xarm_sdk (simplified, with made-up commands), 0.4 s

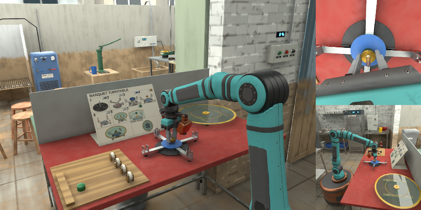R 683 111 54, 0 0 -100, 48 -88 0, 39. Camera -443 540 626, 91 -29 -30, -31 -95 -3
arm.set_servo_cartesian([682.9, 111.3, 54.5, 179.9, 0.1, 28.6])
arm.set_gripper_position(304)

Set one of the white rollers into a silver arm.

arm.set_servo_cartesian([682.5, 111.7, 57.2, 179.9, 0.2, 27.6])
arm.set_gripper_position(420)
